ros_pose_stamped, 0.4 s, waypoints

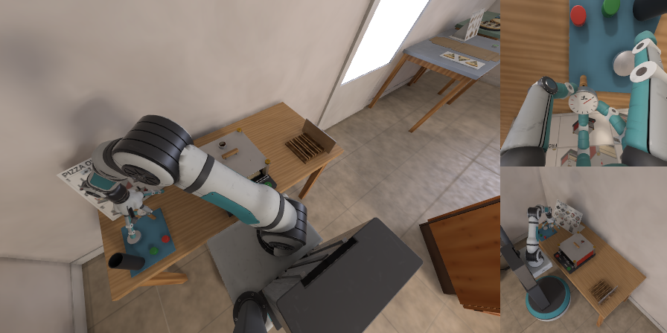R 471 421 117, 0 0 -100, 75 66 1, 41, tips 0 -29 146, 104 -34 137, 17 23 146, -17 23 146, -104 -34 136. Base. Camera 3 152 844, 47 -30 -83, -53 -85 0
pose: {position: {x: 0.4708, y: 0.4207, z: 0.1170}, orientation: {x: 0.409, y: 0.912, z: 0.003, w: 0.001}}
gripper: {position: 0.0412}
thumb: {thumb_x: 0.0000, thumb_y: -0.0286, thumb_z: 0.1456}
index: {index_x: 0.1038, index_y: -0.0335, index_z: 0.1368}
middle: {middle_x: 0.0168, middle_y: 0.0231, middle_z: 0.1456}
ring: {ring_x: -0.0169, ring_y: 0.0231, ring_z: 0.1457}
little: {little_x: -0.1044, little_y: -0.0340, little_z: 0.1363}
base: {forward: 0.0000, left: 0.0000, turn_left: 0.000}

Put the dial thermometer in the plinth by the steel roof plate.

pose: {position: {x: 0.4671, y: 0.3708, z: 0.1798}, orientation: {x: 0.411, y: 0.912, z: 0.001, w: 0.001}}
gripper: {position: 0.0268}
thumb: {thumb_x: 0.0000, thumb_y: -0.0098, thumb_z: 0.1363}
index: {index_x: 0.0931, index_y: -0.0303, index_z: 0.1432}
middle: {middle_x: 0.0069, middle_y: 0.0094, middle_z: 0.1375}
ring: {ring_x: -0.0061, ring_y: 0.0084, ring_z: 0.1379}
little: {little_x: -0.0932, little_y: -0.0306, little_z: 0.1431}
